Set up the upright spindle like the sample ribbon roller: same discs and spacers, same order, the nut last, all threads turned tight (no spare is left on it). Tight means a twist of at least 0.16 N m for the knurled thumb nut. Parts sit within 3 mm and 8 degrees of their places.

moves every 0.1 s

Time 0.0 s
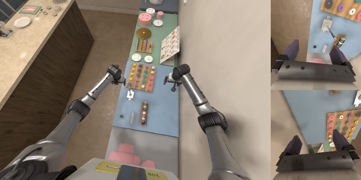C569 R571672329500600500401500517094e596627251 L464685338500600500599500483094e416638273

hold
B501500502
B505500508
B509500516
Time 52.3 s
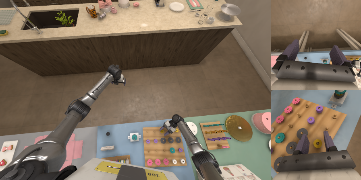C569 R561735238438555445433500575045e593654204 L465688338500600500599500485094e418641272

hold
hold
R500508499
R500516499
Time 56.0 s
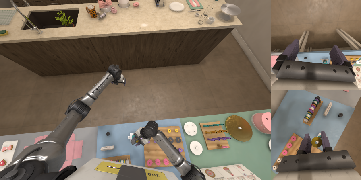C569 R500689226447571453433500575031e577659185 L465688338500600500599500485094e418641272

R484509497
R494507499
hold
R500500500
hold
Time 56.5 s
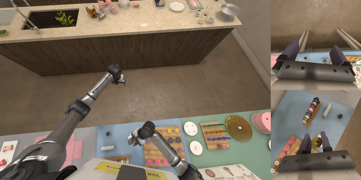C569 R496691225447571453434501575031e573660185 L465688338500600500599500485094e418641272

R500501500
R500505500
R500509499501500500500
R499510498
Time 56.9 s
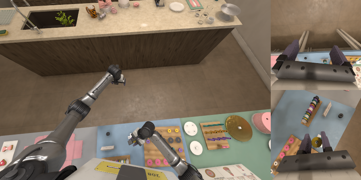C569 R495694224447571453433500575031e574660185 L465688338500600500599500485094e418641272

R497507497
R497506498
R499506499499500501500
R502505502495500506500
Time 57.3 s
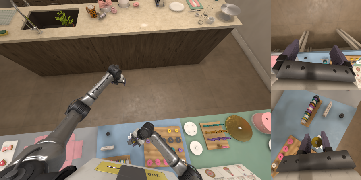C569 R495697224446569452433500575031e573660184 L465688338500600500599500485094e418641272

R503505503492500510500
R503508503492500510500
R503513503493500508500
R502523502496500504500
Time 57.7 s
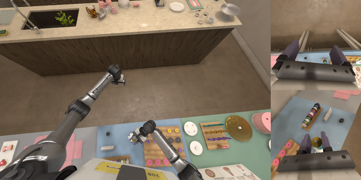C569 R496701225438556445433500575031e573660186 L465688338500600500599500485094e418641272

R501533501
R500540499
R500544500500500500500
R500543500
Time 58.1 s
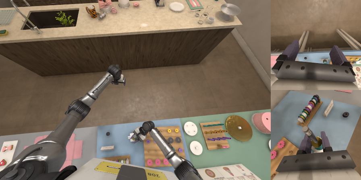C569 R496719225437555444433500575031e569661189 L465688338500600500599500485094e418641272

R500538500
R500528500
R500518500501500499510
R500509500500500499507
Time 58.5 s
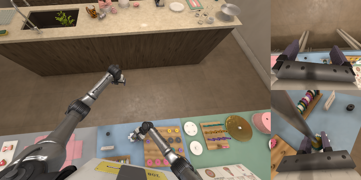C569 R496730225438555445433500575031e565662193 L465688338500600500599500485094e418641272

R500503500500500500500
hold
hold
hold
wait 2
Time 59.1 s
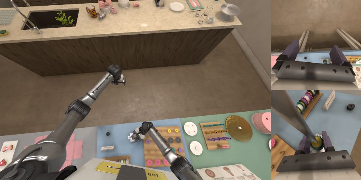C569 R496731225438555445433500575038e565662194 L465688338500600500599500485094e418641272

R507497505
R515495512
R525494518
R533494517500500500524
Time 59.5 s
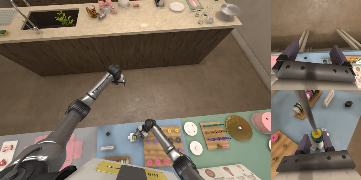C569 R504729231438555445433500575038e568662196 L465688338500600500599500485094e418641272

R543496506
R549499493
R551502486
R550502486
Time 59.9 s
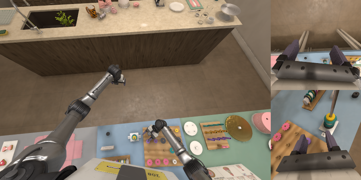C569 R523728229438555445434500575055e581659192 L465688338500600500599500485094e418641272

R550502487
R551502486
R550502485
R549503486
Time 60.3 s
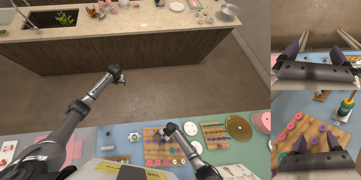C569 R547729222438555445434500575062e594653187 L465688338500600500599500485094e418641272

R546506487
R541509489
R525514493
R509517498
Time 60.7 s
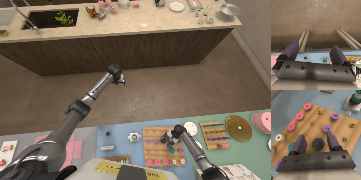C569 R562734218437555445434500575062e599650186 L465688338500600500599500485094e418641272

R500512500
hold
hold
hold
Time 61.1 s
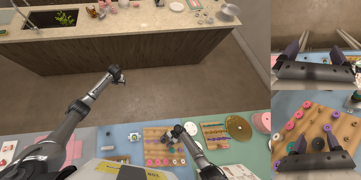C569 R562736218438555445433500575062e598651188 L465688338500600500599500485094e418641272

hold
R500507500
R500515500
R499517501
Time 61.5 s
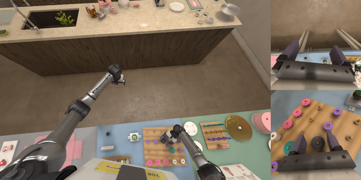C569 R562739218438555445434500575062e596652190 L465688338500600500599500485094e418641272

R500515501
R501511500
R500507500
hold
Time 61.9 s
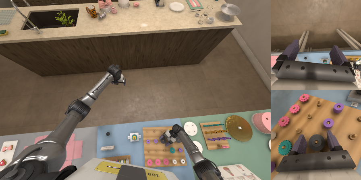C569 R562744218438555444433500575062e593654193 L465688338500600500599500485094e418641272

hold
R500500500500500499482
hold
hold
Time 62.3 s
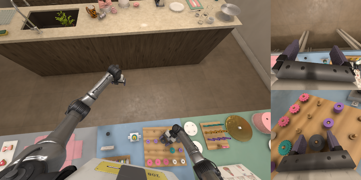C569 R562744218438555444433500575062e593654193 L465688338500600500599500485094e418641272

hold
hold
hold
hold
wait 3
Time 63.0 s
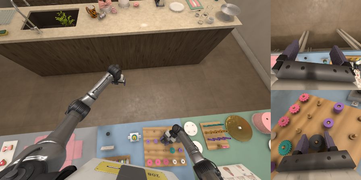C569 R562744218438555444433500575047e593654193 L465688338500600500599500485094e418641272

R500492500
R499482500
R493473500
R483467501501500499500
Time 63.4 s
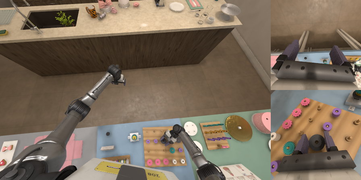C569 R561737218438556445433500575047e597652188 L465688338500600500599500485094e418641272

R472465503503500498500
R465466503503501497500
R462466504503501497500
R461466504503500497500
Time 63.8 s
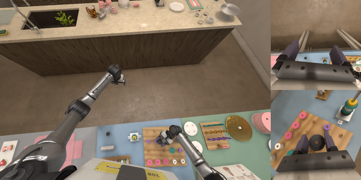C569 R547722219441561448434500575047e599649180 L465688338500600500599500485094e418641272

R462467504503500497500
R462467504503500497500
R462466504503500497500
R462466504503500497500
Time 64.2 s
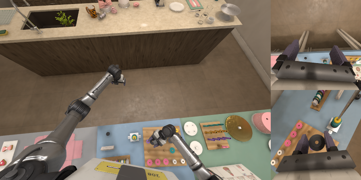C569 R532709221444566450434500575047e596650178 L465688338500600500599500485094e418641272

R462467503502500497500
R462467504502500497500
R461469505503500497500
R460474504503500498500
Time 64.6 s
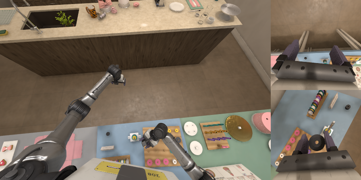C569 R513693223448572454434500575047e587655180 L465688338500600500599500485094e418641272

R459485504
R461496504501500499500
R471504504
R484509502500500500500
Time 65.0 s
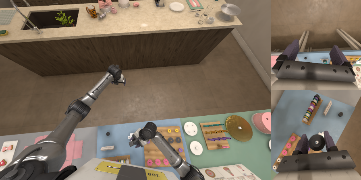C569 R497690225449573455434500575047e575659184 L465688338500600500599500485094e418641272

R494507501
hold
hold
hold
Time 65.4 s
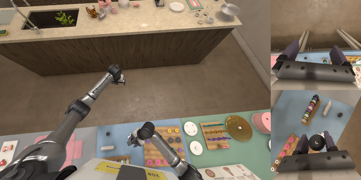C569 R495691225449573455434500575047e573660185 L465688338500600500599500485094e418641272

R501506499
R500511499
R498510498
R497507497
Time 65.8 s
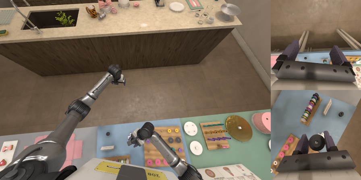C569 R495695224449573455434500575047e573660184 L465688338500600500599500485094e418641272

R498506498
R499506499499500501500
R501506502495500506500
R503505503491500511500
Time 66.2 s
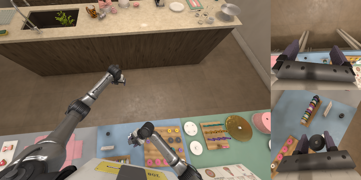C569 R495698224445567451433500575047e573660184 L465688338500600500599500485094e418641272

R504508503490500511500
R503513503491500509500
R501521502495500506500
R501530500
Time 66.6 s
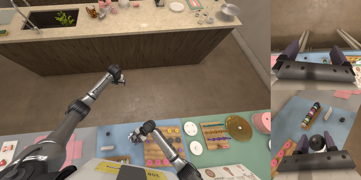C569 R496705225438555444433500575047e572660187 L465688338500600500599500485094e418641272

R500538499
R500542500
R500540501
R501535500
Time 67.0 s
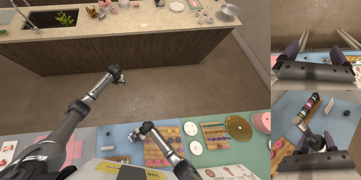C569 R496723225438555444433500575047e568661190 L465688338500600500599500485094e418641272

R501525500
R500516500500500499510
R500508500500500499508
hold
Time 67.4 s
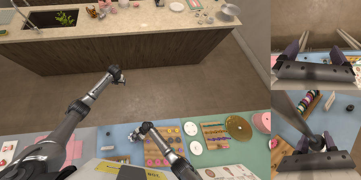C569 R496729225438555444433500575051e565662193 L465688338500600500599500485094e418641272

hold
hold
hold
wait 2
R507498506
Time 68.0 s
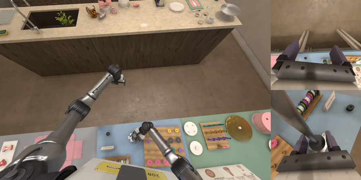C569 R496729225438555444433500575055e565662193 L465688338500600500599500485094e418641272

R516495512
R528494515
R537495509500500500490
R542499492
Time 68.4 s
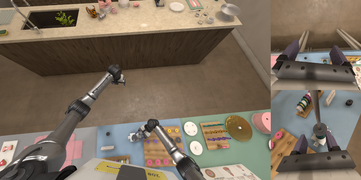C569 R507727230438555445434500575055e572661194 L465688339500600500599500485094e418641272

R543504474
R541508467
R536511471
R522516483
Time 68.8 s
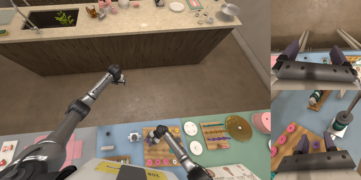C569 R525730218438555445434500575045e584657184 L465688338500600500599500485094e418641272

R509518493
R500512500
hold
hold
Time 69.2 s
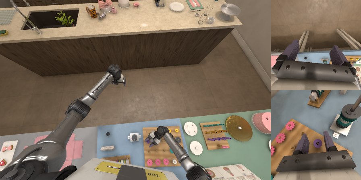C569 R527735216438555445434500575045e583657185 L465688338500600500599500485094e418641272

hold
hold
R500508500
R501515499
R500517500
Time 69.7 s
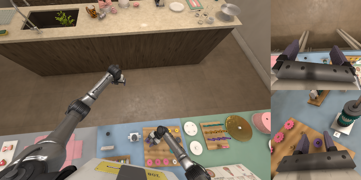C569 R527738216438555444434500575045e582658187 L465688338500600500599500485094e418641272

R499515500
R500511501
R500506500
R500503500
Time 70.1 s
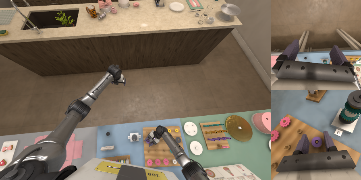C569 R527743216438555444434500575045e579659190 L465688338500600500599500485094e418641272

hold
hold
R500500500500500500481
hold
hold
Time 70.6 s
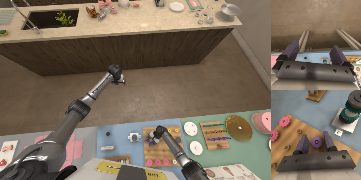C569 R527743216438555444433500575045e579659190 L465688338500600500599500485094e418641272

hold
hold
hold
hold
hold
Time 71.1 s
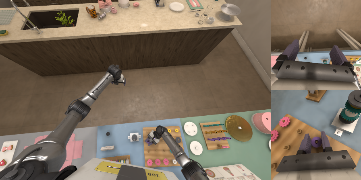C569 R527743216438555445434500575031e579659190 L465688338500600500599500485094e418641272

R500491500
R500481500
R497470500501500500500
R492462502501500499500
